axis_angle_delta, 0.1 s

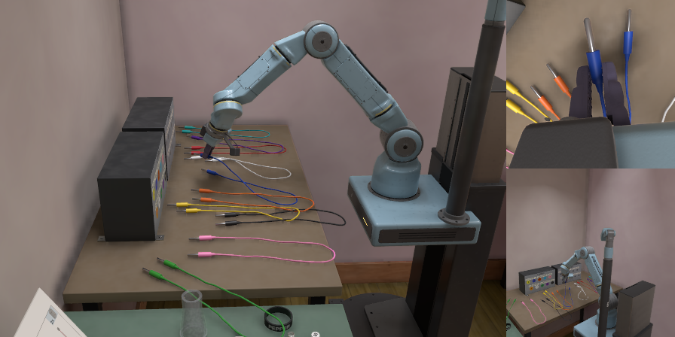R 665 -57 97, 36 -22 -91, -51 -86 0, 12. Base. Camera 621 1431 748, -6 -90 -43, -100 7 1

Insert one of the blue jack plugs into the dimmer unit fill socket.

position: 1.3 -1.5 0.2; rotation: 0.00 0.06 1.00 8.5; gripper: 0.0
base: 0.0 0.0 0.0
